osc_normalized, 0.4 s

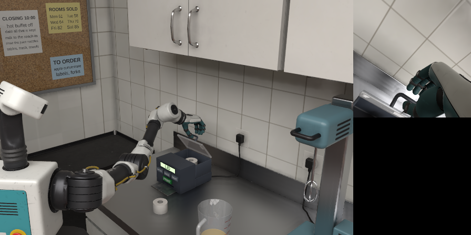R 725 -482 227, 25 -26 -93, 66 -66 36, 21, tips 15 29 124, 21 65 126, 4 65 125, -13 65 122, -27 67 109. Camera -867 -512 840, 95 7 -32, 7 -100 0

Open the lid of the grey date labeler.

[-0.224, 0.222, 0.055, -0.095, -0.099, 0.000, 0.59, 0.000, 0.000, 0.000, 0.000, 0.000, 0.000, 0.000, 0.000, 0.000, 0.000, 0.000, 0.000, 0.000, 0.000, 0.000]
